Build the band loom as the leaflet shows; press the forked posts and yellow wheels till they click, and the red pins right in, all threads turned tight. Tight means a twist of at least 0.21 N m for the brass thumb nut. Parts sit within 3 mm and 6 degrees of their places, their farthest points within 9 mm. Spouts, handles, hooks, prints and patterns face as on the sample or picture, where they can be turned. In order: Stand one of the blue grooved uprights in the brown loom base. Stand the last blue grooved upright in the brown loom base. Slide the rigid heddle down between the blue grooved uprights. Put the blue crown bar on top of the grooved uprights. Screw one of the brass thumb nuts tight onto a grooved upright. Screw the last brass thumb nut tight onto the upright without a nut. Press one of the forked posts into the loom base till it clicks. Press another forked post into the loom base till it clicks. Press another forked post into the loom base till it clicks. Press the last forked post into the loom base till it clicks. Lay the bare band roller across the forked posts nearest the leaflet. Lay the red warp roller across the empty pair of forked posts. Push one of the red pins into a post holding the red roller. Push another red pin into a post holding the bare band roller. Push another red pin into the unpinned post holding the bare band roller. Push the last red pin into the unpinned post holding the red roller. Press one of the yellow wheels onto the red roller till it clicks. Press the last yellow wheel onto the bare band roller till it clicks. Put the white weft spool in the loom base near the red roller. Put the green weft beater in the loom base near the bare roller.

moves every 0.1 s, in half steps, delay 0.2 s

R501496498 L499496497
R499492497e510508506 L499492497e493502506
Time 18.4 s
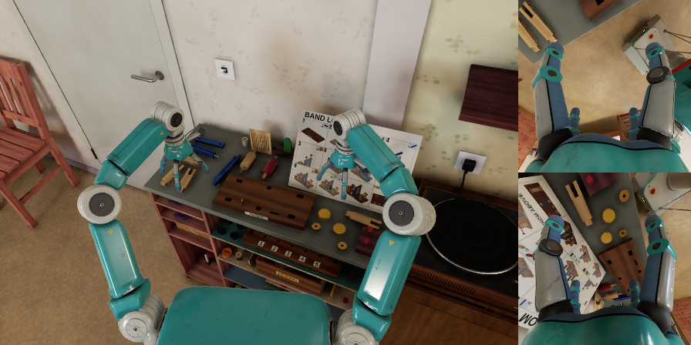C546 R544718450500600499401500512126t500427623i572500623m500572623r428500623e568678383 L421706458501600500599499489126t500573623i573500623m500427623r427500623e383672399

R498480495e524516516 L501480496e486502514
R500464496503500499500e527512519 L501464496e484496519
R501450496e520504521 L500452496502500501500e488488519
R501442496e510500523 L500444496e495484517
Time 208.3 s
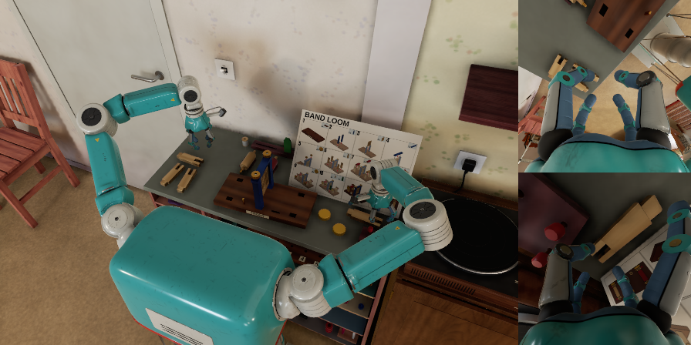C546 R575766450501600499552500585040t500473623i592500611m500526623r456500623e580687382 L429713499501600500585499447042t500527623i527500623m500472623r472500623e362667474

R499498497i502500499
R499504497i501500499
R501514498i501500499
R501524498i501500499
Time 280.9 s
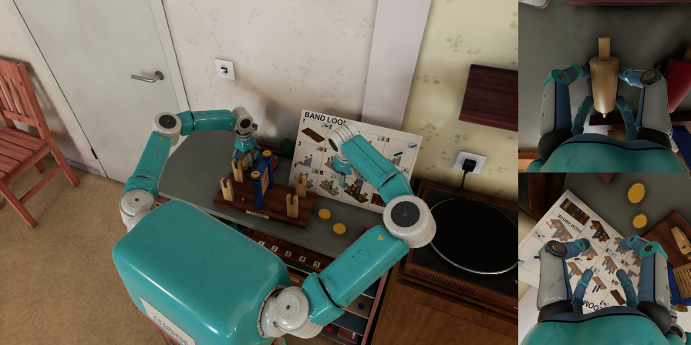C546 R550718453520595524417503556058t500464623i536500623m500536623r464500623e563668372 L461771534500600500594500533052t500532623i533500623m500467623r467500623e401699499

L499450497t500488496i482500494m500518494r518500493
L501434496t500494498i491500497m500513496r514500495
L502414494502498501500t500509503i512500504m500494502r494500502
L503402493i515500506e500450489
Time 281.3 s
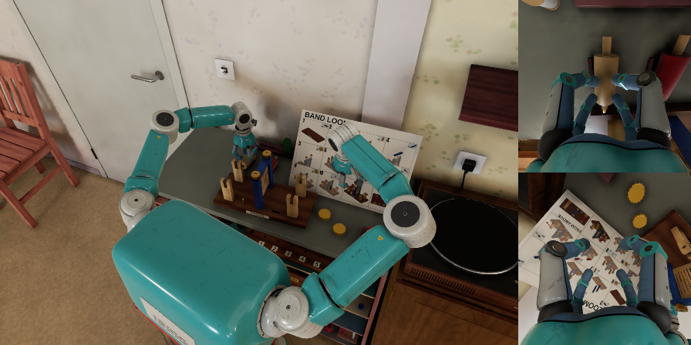C546 R550718453520595524417503556058t500464623i536500623m500536623r464500623e563668372 L461764534500600500594500533028t500521619i517500618m500480619r480500619e400696499

L508390486500498500500e503446486
L513386479t500503501e509448484
L521388470500498500500
L527392459
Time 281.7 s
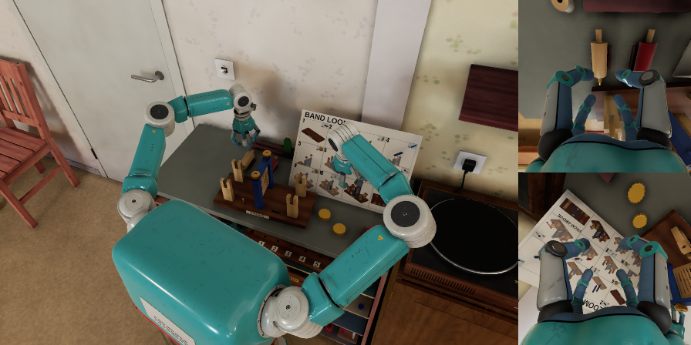C546 R550718453520595524417503556058t500464623i536500623m500536623r464500623e563668372 L463742532500600500594500534047t500531623i530500623m500470623r470500623e400686497

L536402448500498500500
L543414435
L552434424499498502500
L559454416499496502500
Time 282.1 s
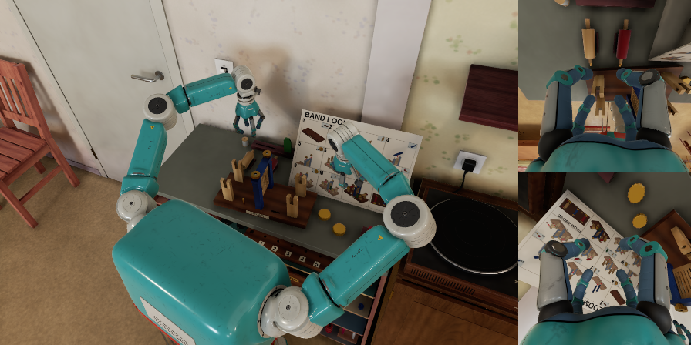C546 R550718453520595524417503556058t500464623i536500623m500536623r464500623e563668372 L470720522500600500593499536048t500531623i531500623m500469623r469500623e404675493

L562478410
L563496407500498500500
L565516407e548492476
L564532409501498498500
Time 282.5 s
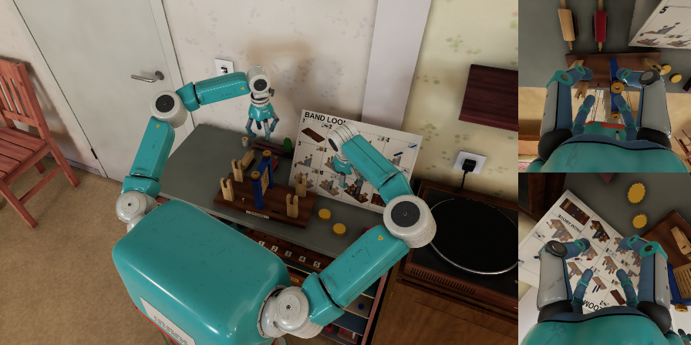C546 R550718453520595524417503556058t500464623i536500623m500536623r464500623e563668372 L483712504499600500593501537048t500531623i531500623m500469623r469500623e413669487

L561548412
L556558419500498500500
L549564427
L544562433498498499500
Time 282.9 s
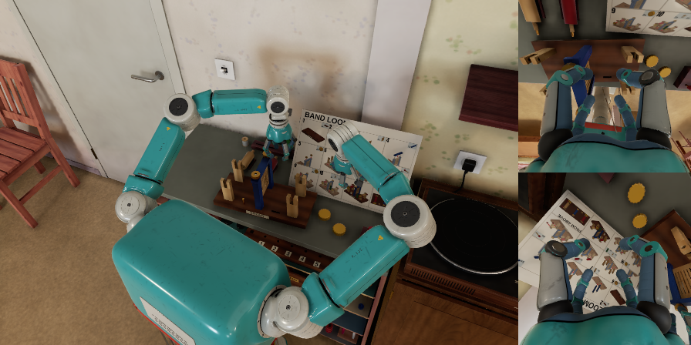C546 R550718453520595524417503556058t500464623i536500623m500536623r464500623e563668372 L498721485500600501592500538048t500531623i531500623m500469623r469500623e425669483

L534554447
L526542463501498498500
L512522481
L503504493
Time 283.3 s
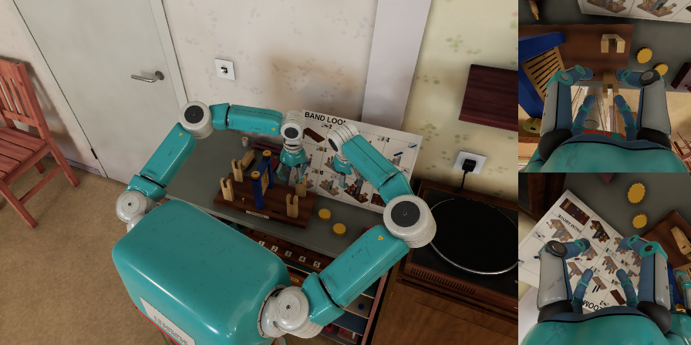C546 R550718453520595524417503556058t500464623i536500623m500536623r464500623e563668372 L506733473500600500592500540048t500531623i531500623m500469623r469500623e435675479

hold
hold
L489476513t500504500i504500500m500496500r496500500
L478454528t500512500i512500500m500488500r488500500
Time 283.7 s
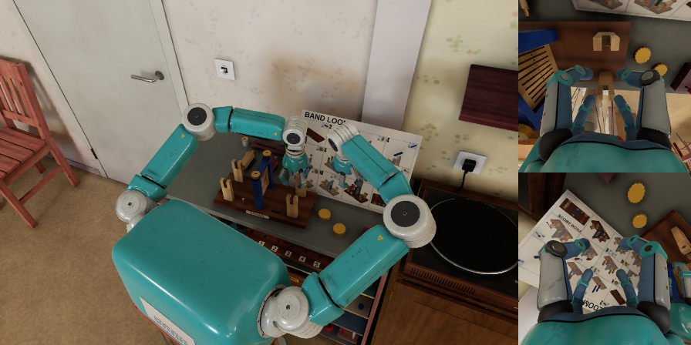C546 R550718453520595524417503556058t500464623i536500623m500536623r464500623e563668372 L508736471500600500592500540048t500531623i531500623m500469623r469500623e437676478

L468436541500502500500
L460426553
L450424566
L443430574500502500500
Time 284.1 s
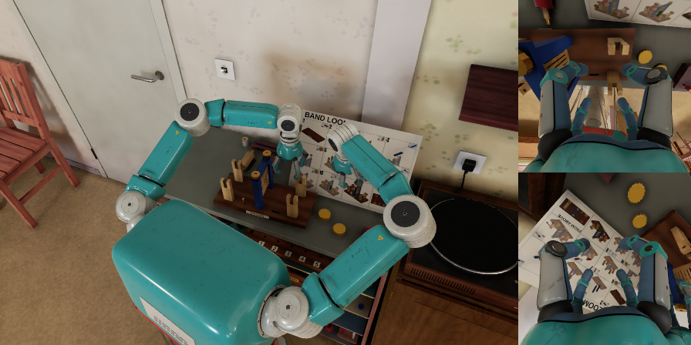C546 R550718453520595524417503556058t500464623i536500623m500536623r464500623e563668372 L503726478500600500592500539068t500541623i540500624m500460623r460500623e432673480

L438448581
L435468586500502500500e449494520
L435496588499502502500e448504522
L435518586
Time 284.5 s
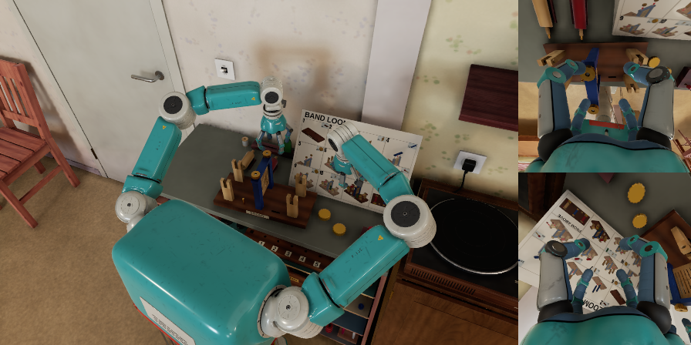C546 R550718453520595524417503556058t500464623i536500623m500536623r464500623e563668372 L490713495500600500592500538072t500543623i542500623m500458623r458500623e421668484

L440544581500502500500
L444566575
L450580566500502500500
L455588559
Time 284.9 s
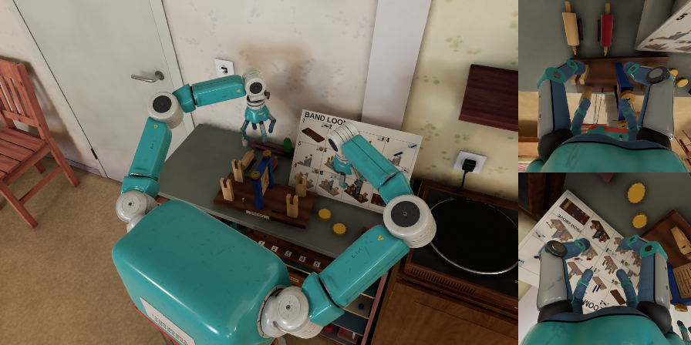C546 R550718453520595524417503556058t500464623i536500623m500536623r464500623e563668372 L476720513500600499593500537072t500543623i542500623m500458623r457500623e410672490

L459596555502502501500
L463600550
L468596543501502498500
L471590536
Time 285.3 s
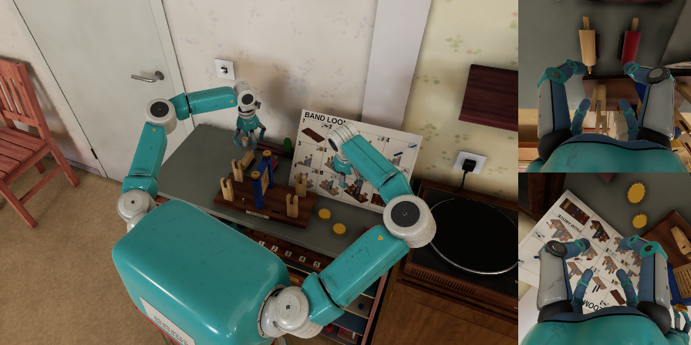C546 R550718453520595524417503556058t500464623i536500623m500536623r464500623e563668372 L467741526499600500593501536072t500543623i542500623m500458623r457500623e402682495

L476574527500502500500
L484554519500502500500
L492528510
hold
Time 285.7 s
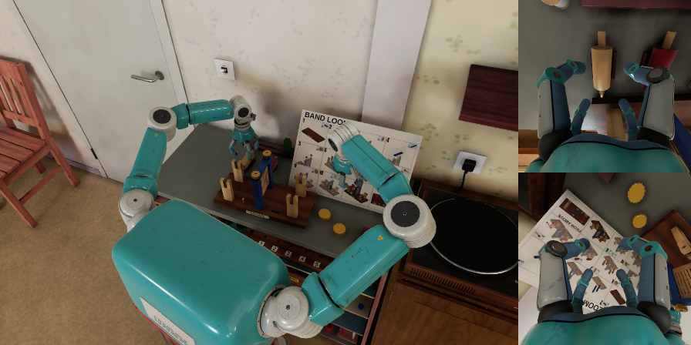C546 R550718453520595524417503556058t500464623i536500623m500536623r464500623e563668372 L461759534499600500594501535072t500543623i542500623m500458623r457500623e399692499

hold
hold
hold
L499504497
L499514497500502500500e501500498
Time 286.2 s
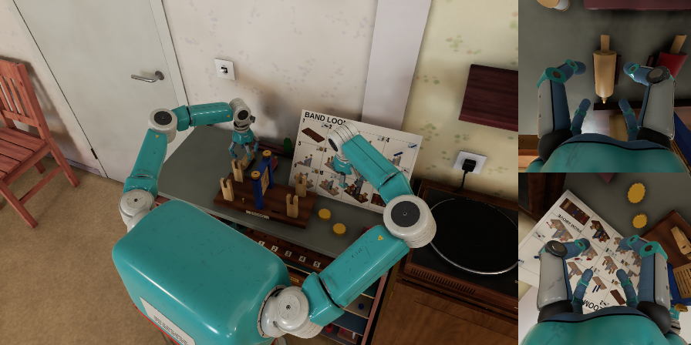C546 R550718453520595524417503556058t500464623i536500623m500536623r464500623e563668372 L460762535500600500594500534072t500543623i542500623m500458623r457500623e399694499

L498526499
L498530499
L498530499
L499522497
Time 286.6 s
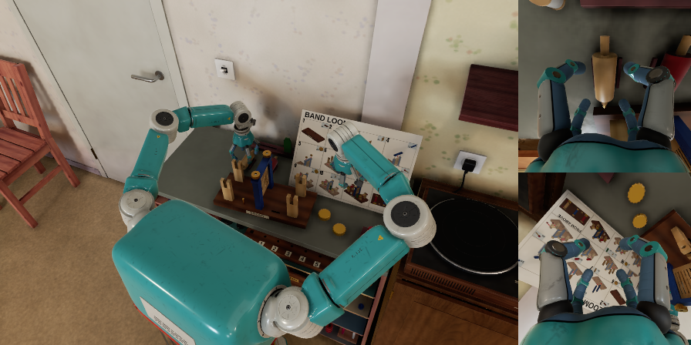C546 R550718453520595524417503556058t500464623i536500623m500536623r464500623e563668372 L460766535500600500594501533072t500543623i542500623m500458623r457500623e400695499

L499510497
hold
hold
L500498500t500496500i496500500m500504500r504500500
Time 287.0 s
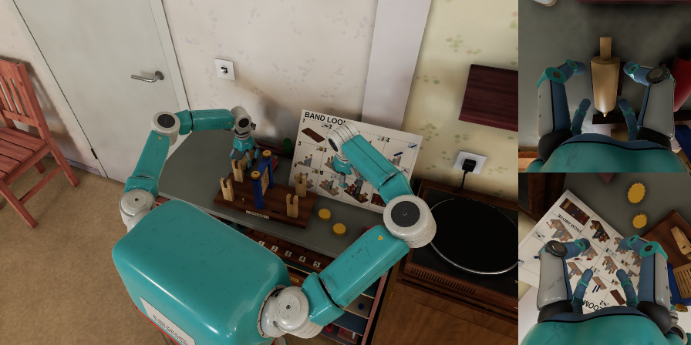C546 R550718453520595524417503556058t500464623i536500623m500536623r464500623e563668372 L460771535500600500594500533072t500543623i542500623m500458623r457500623e400698499

Lt500488500i488500500m500512500r512500500
Lt500496499i494500499m500506499r506500499
L499498497t500498500i498500500m500502500r502500500
Lt500498500i498500500m500502500r502500500
Lt500493499i491500498m500509498r509500498
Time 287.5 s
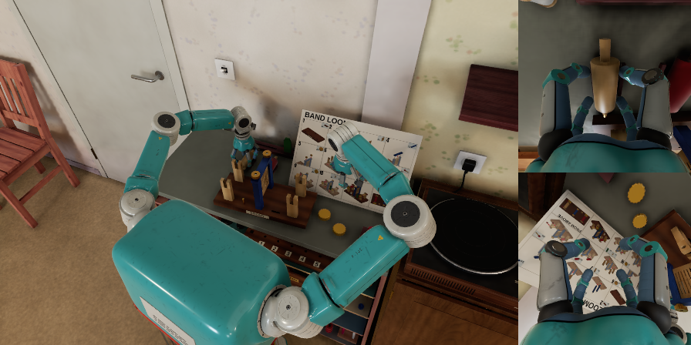C546 R550718453520595524417503556058t500464623i536500623m500536623r464500623e563668372 L460771535500600500594500533057t500536623i535500623m500465623r465500623e400698499

Lt500498500i497500500m500503500r503500500
Lt500498500i496500500m500503500r503500500
Lt500493499i490500498m500509498r510500498
Lt500487496i482500494m500517495r518500494
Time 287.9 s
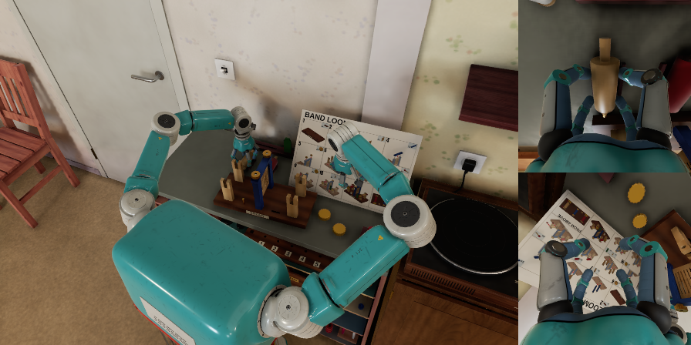C546 R550718453520595524417503556058t500464623i536500623m500536623r464500623e563668372 L460771535500600500594500533053t500533623i533500623m500467623r467500623e400698499

L500496500t500487496i481500493m500518494r519500493
L500484500
L499470497i484500494
L499450497
L499432497
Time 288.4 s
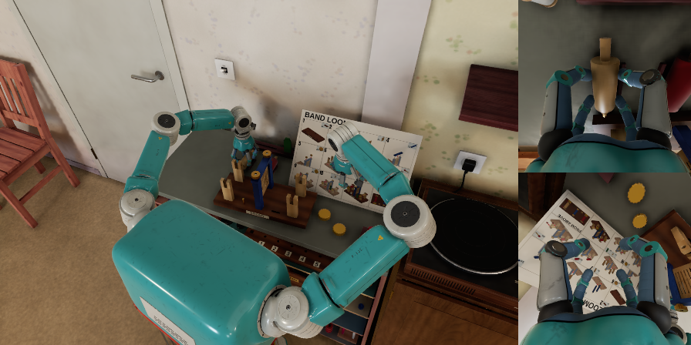C546 R550718453520595524417503556058t500464623i536500623m500536623r464500623e563668372 L460770535500600500594500533047t500531622i529500622m500470622r469500622e400697499

L502412494
L504398491502498501500
L508388486
L513384477500498500500
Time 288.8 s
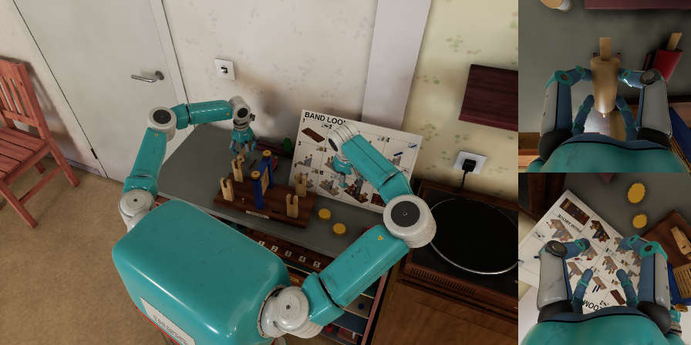C546 R550718453520595524417503556058t500464623i536500623m500536623r464500623e563668372 L460757534500600500594500533047t500531622i529500622m500470622r469500622e399691498

L522386468
L530390458500498500500
L539402446e531452476
L545416436499498502500e539454472
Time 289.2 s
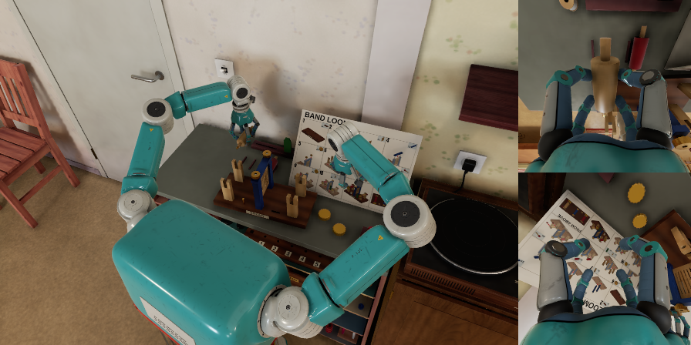C546 R550718453520595524417503556058t500464623i536500623m500536623r464500623e563668372 L463733530500600500594500535047t500531622i529500622m500470622r469500622e400680495

L554434425499496502500
L562452415
L565476407500498500500
L566498406t500488496i485501495m499516494r517501494
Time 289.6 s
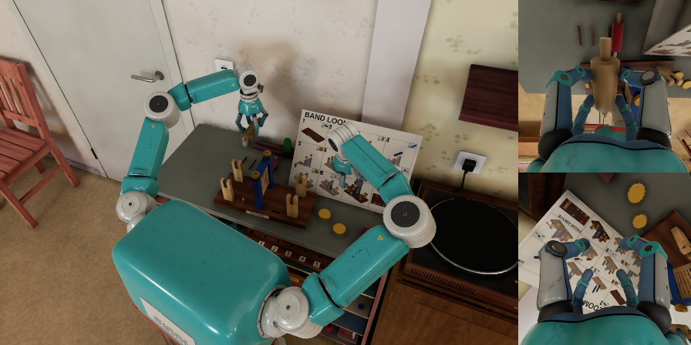C546 R550718453520595524417503556058t500464623i536500623m500536623r464500623e563668372 L474715517499600500593501537047t500531622i529500622m500470622r469500622e408671490

L565518407498498499500
L564532409498498499500i485501495m499516494r517501494
L563546413500498500500i485501495m499516495r517501494
L559558418500498500500i485501495m499516495r517501494
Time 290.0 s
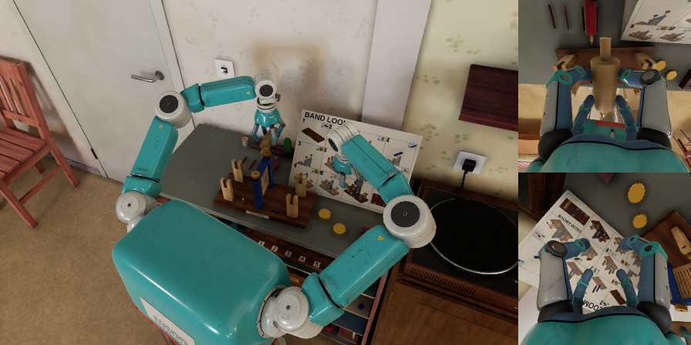C546 R550718453520595524417503556058t500464623i536500623m500536623r464500623e563668372 L489714497499600499593501538047t500531622i529500622m500471622r469500622e419669485

L551564426i485502495m499516495r517502494
L546564434498498499500i485502495m499516494r517502494e547520480
L536552448i485502495m498516494r517502494
L526538461500498500500i485502495m498516494r517502494
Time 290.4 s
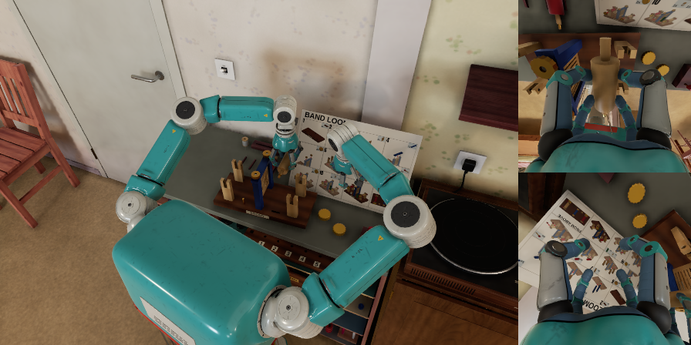C546 R550718453520595524417503556058t500464623i536500623m500536623r464500623e563669372 L502726479499600499592501539047t500531622i529500622m500471622r469500622e431673481

L512522481i485502495m498516494r517502494
L503506493i485502495m498516494r517502494
Li485502495m498516494r517502494
Li485502495m498516494r517502494
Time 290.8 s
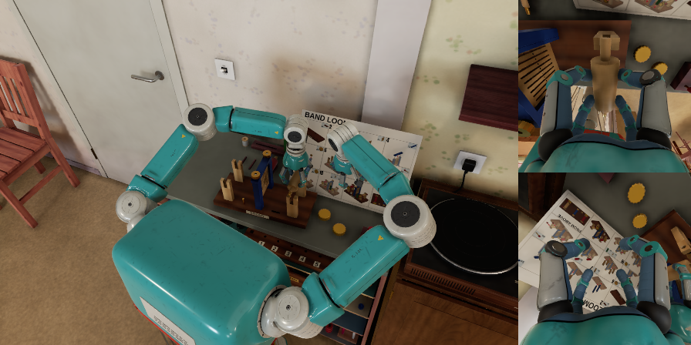C546 R550718453520595524417503556058t500464623i536500623m500536623r464500623e563668372 L508736471499600499591502540047t500531622i529500622m500471622r469500622e437676478

L498496499501500498500i485502495m498516494r517502494
L500502500i485502495m498516494r517502494
L500506500i485502495m498516494r517502494
L500512500i485502495m498516494r517502494
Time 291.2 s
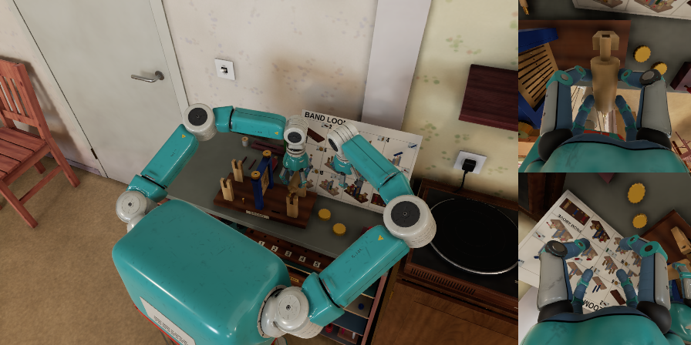C546 R550718453520595524417503556058t500464623i536500623m500536623r464500623e563668372 L508736471500600499591501540047t500531622i529500622m500471622r469500622e437676478

L501514498501500498500i485502495m498516494r517502494
L499516497i485502495m498516494r517502494
L498516499i485503495m498516494r517503494
L498516499i485503495m498516494r517503494
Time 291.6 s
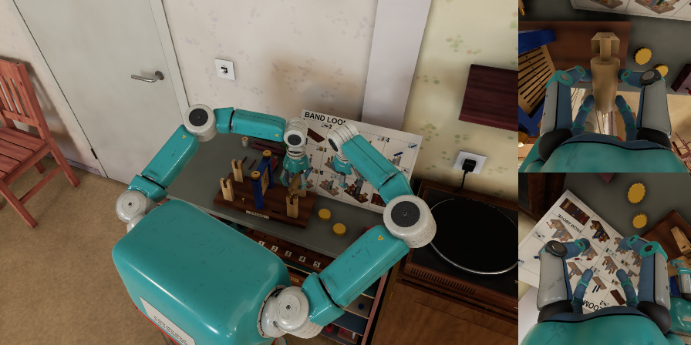C546 R550718453520595524417503556058t500464623i536500623m500536623r464500623e563668372 L509739471500600499591500540047t500531622i529500622m500471622r469500622e437677478

L499518497i485503495m498516494r517503494
L499524497i485503495m497516494r517503494
L498528499i486503495m497515494r518503494
L500528500i486503495m497515494r518503494
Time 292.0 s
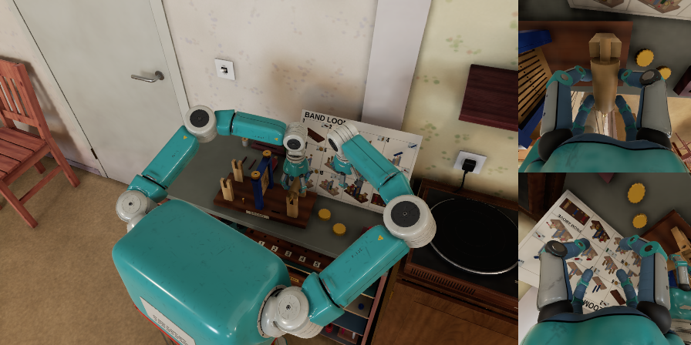C546 R550718453520595524417503556058t500464623i536500623m500536623r464500623e563668372 L509742471501600499591500541047t500531622i529500622m500471622r469500622e438679479

L499522497i486503495m497515494r518503494
L499510497i486503495m497515494r518503494
Li486503496m497515495r518503494
Li486503496m497515495r518503494
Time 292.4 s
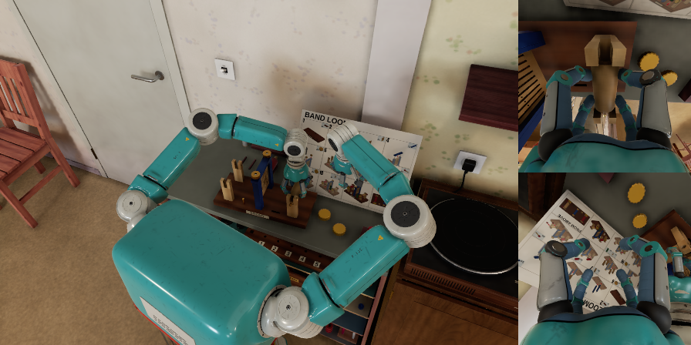C546 R550718453520595524417503556058t500464623i536500623m500536623r464500623e563668372 L509750471500600499591500541047t500531622i529500622m500471622r470500622e438682480

Li486503496m497515495r518503494
Lt500491497i489502497m498512496r514502496
Lt500497499i496501499m499504499r505501499
L498496499t500501500i501500500m500499500r499500500
Lt500502500i502500500m500498500r498500500
L501496498t500503500i503500500m500497500r497500500
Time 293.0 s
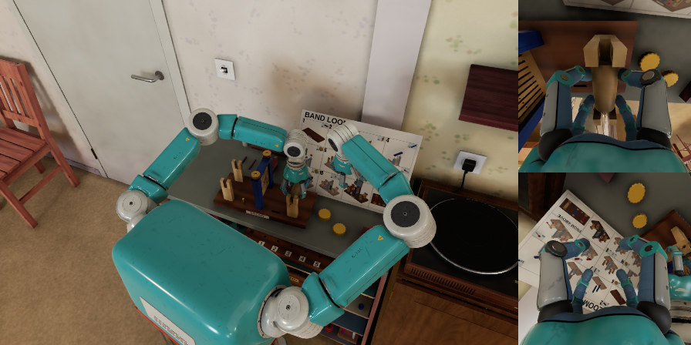C546 R550718453520595524417503556058t500464623i536500623m500536623r464500623e563668372 L509750471500600499591500541048t500531622i529500622m500470622r469500622e438682480

Lt500504500i504500500m500496500r496500500
Lt500510500i512500500m500489500r490500500
L498496499t500508500
Li508500500r494500500
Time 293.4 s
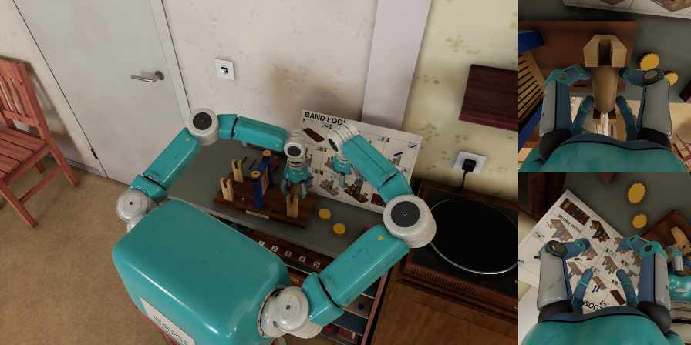C546 R550718453520595524417503556058t500464623i536500623m500536623r464500623e563668372 L509750471500600499591500541055t500535623i533500623m500467622r466500623e438682480

Li503500500
L499486497m500499501
L498470499t500500501
L496450505
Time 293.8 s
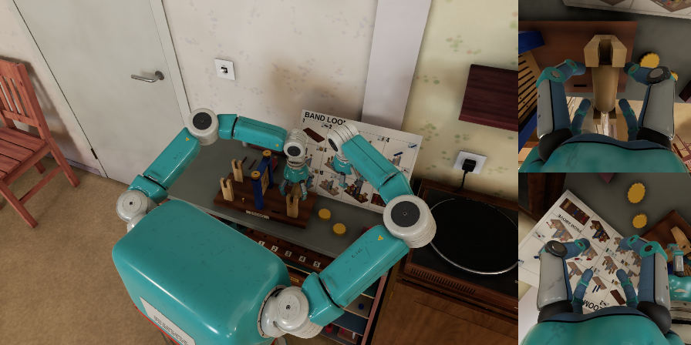C546 R550718453520595524417503556058t500464623i536500623m500536623r464500623e563668372 L509749471500600499591500541071t500542623i542500623m500458622r458500623e438682480

L492434514
L484422530
L477414547500502500500
L470414565
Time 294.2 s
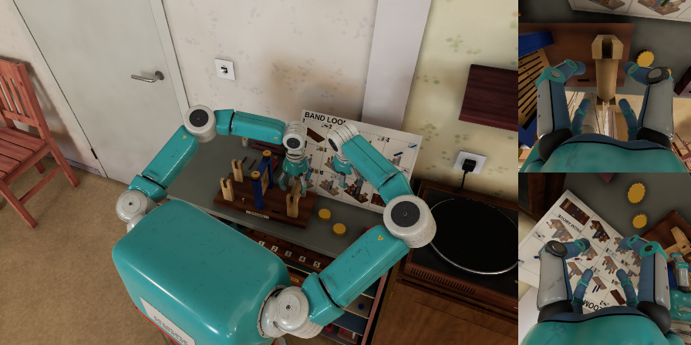C546 R550718453520595524417503556058t500464623i536500623m500536623r464500623e563668372 L508740472500600499591500540072t500543623i542500623m500457623r458500623e437678479

L464416580500502500500
L460432590500504500500
L455454596
L454486600502502501500
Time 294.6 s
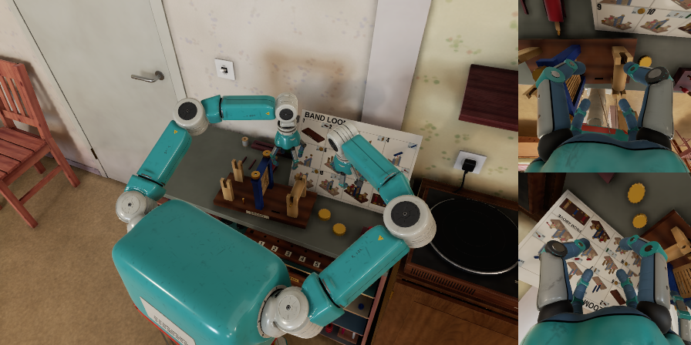C546 R550718453520595524417503556058t500464623i536500623m500536623r464500623e563668372 L502722486501600499592500539072t500542623i542500623m500457623r458500623e430672481

L454516598502502501500
L461550586502504501500
L467576571
L474598554500504500500
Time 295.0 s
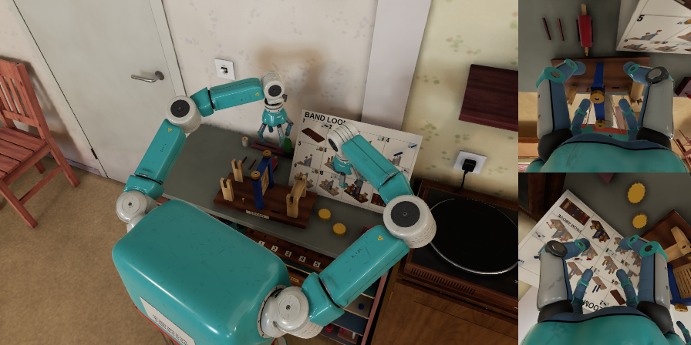C546 R550718453520595524417503556058t500464623i536500623m500536623r464500623e563668372 L492719508500600499593500537072t500542623i542500623m500457623r458500623e423674486

L479610541e487548523
L488612525500502500500
L492606514
L494592509503502499500
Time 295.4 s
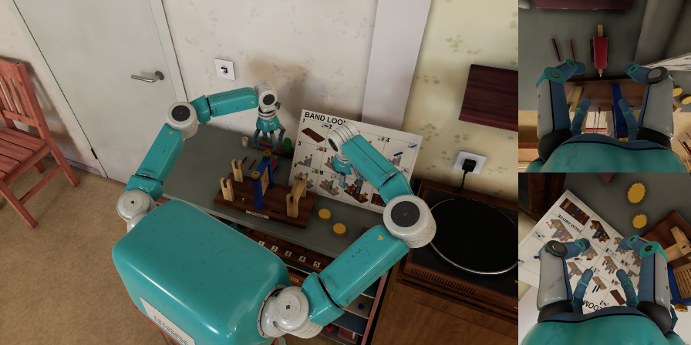C546 R550718453520595524417503556058t500464623i536500623m500536623r464500623e563668372 L485740521500600499594500535072t500542623i542500623m500457623r458500623e420684492

L496570505
L500538500500502500500
L501512498
hold
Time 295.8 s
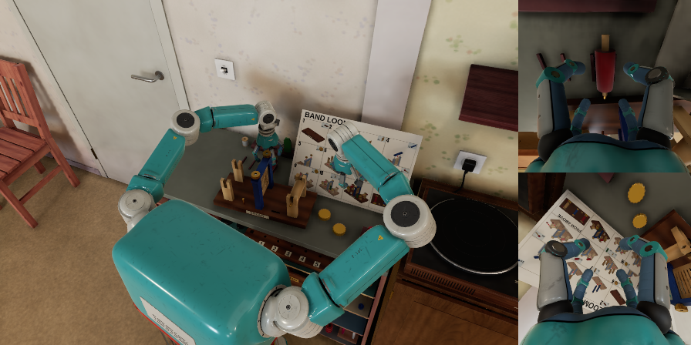C546 R550718453520595524417503556058t500464623i536500623m500536623r464500623e563668372 L484760524500600500594500534072t500542623i542500623m500457623r458500623e419694494

hold
L498504499
L499514497501500498500
L497526497
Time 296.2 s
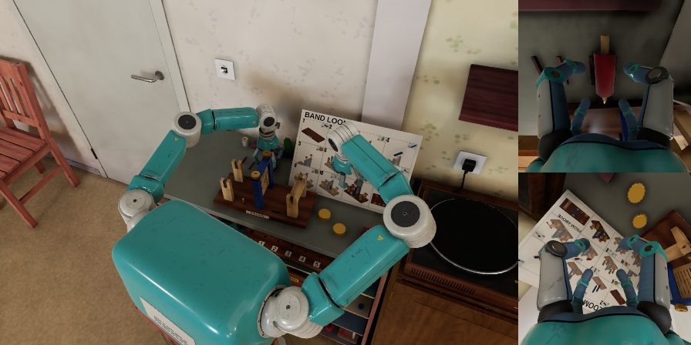C546 R550718453520595524417503556058t500464623i536500623m500536623r464500623e563668372 L484762524500600500594500533072t500542623i542500623m500457623r458500623e420695494

L496532499
L498532499
L500526500
L501512498
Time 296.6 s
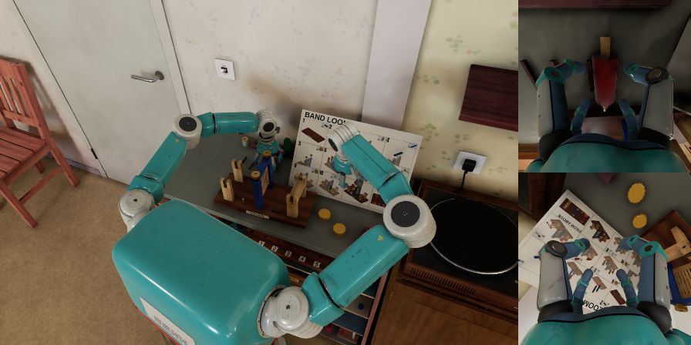C546 R550718453520595524417503556058t500464623i536500623m500536623r464500623e563668372 L484769523500600500594500533072t500542623i542500623m500457623r458500623e420698495

hold
hold
hold
L498498499t500496500i496500501m500504500r504500501
Lt500488500i488500501m500512500r512500501
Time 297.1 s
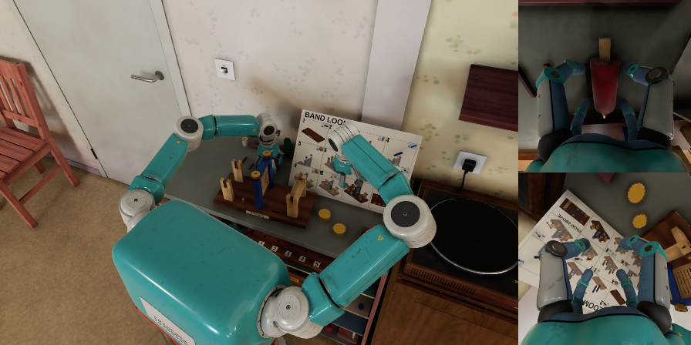C546 R550718453520595524417503556058t500464623i536500623m500536623r464500623e563668372 L484772523500600500594499533072t500542623i542500623m500457623r458500623e420700495

L498498499i488500500r511500500
Lt500495499i493500499m500507499r507500499
Lt500490497i486500496m500515496r514500496
Lt500485495i480500493m500521493r520500493
Lt500485495i480500493m500520493r520500493
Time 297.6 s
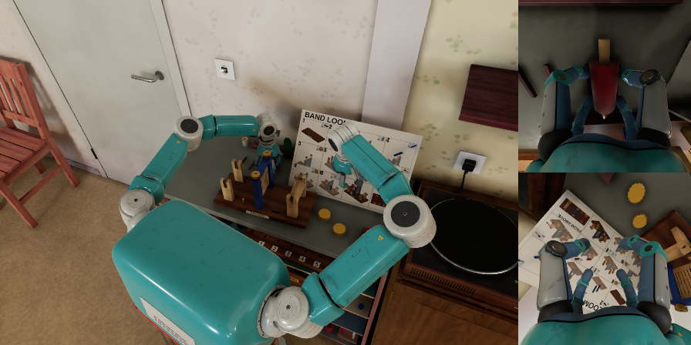C546 R550718453520595524417503556058t500464623i536500623m500536623r464500623e563668372 L484772523500600500594500533053t500533624i533500623m500467624r467500623e420700495

hold
hold
L499484497
L498466499
L494444504
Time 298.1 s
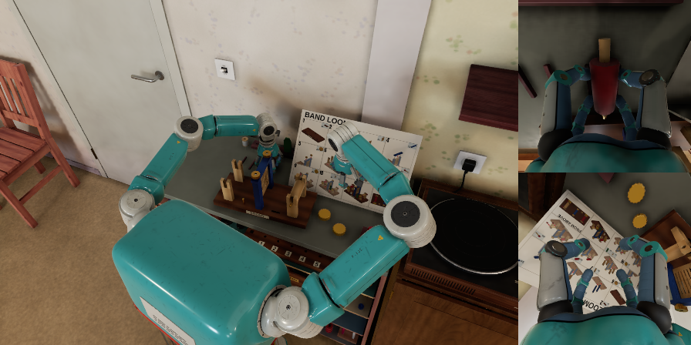C546 R550718453520595524417503556058t500464623i536500623m500536623r464500623e563668372 L484772523500600500594500533048t500531623i531500622m500469623r469500623e420700495

L488426508
L476410512500498500500
L464398514500496500500
L451392509
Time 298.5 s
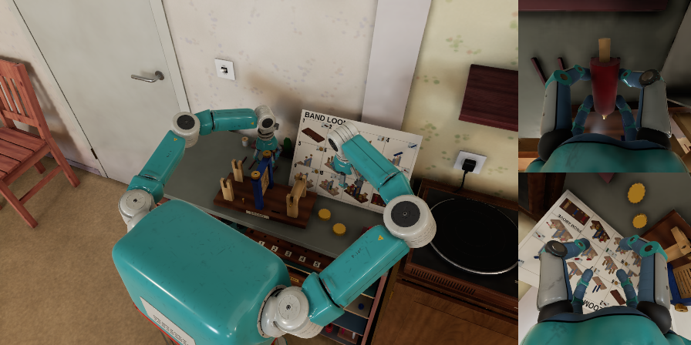C546 R550718453520595524417503556058t500464623i536500623m500536623r464500623e563668372 L483762525501600500594499533048t500531623i531500622m500469623r469500623e418695495

L440394500499496502500
L429408478499496502500
L423428456500496500500e410448494
L422458432500496500500e407456491
